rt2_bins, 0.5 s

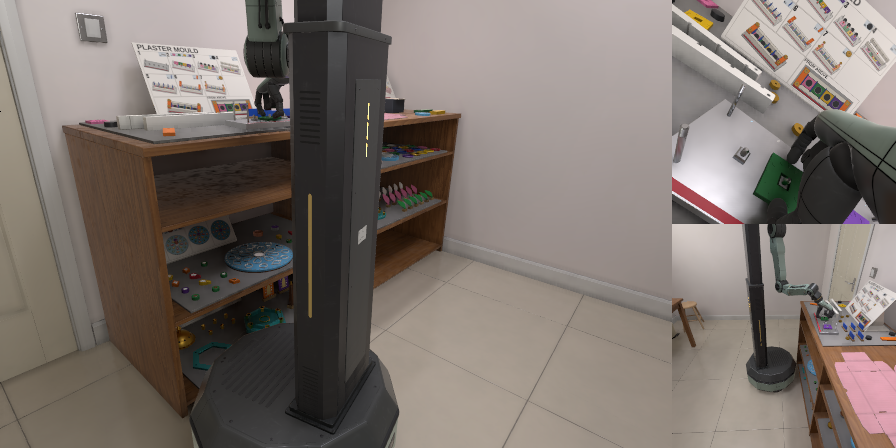R 351 -400 916, 0 1 -100, 94 -33 0, 32, tips 20 21 132, 21 90 132, 8 54 76, -14 52 67. Base. Camera -484 756 1045, 41 -84 -35, -89 -45 2

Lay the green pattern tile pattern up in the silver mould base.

0 128 128 129 128 128 128 219 127 120 130 126 135 131 128 128 128 128 128 128 128 128 128
